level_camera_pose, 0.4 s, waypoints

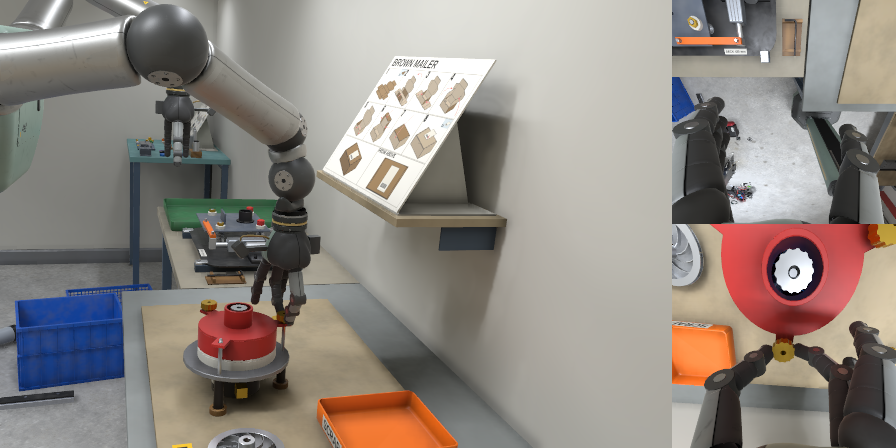R -56 418 1068, 1 100 0, -48 0 88, 20, tips 0 -20 145, 23 79 144, 0 17 146, -23 79 145. L -376 249 1628, 0 100 0, 24 0 -97, 126, tips 0 76 145, 23 -74 147, 0 -74 147, -23 -74 147. Base. Camera 572, 2 23 97, 100 -8 0
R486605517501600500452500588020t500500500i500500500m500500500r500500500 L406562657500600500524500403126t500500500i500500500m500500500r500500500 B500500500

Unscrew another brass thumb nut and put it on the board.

R486604517501600500411501546005t500518492i500499500m500475488r500499500
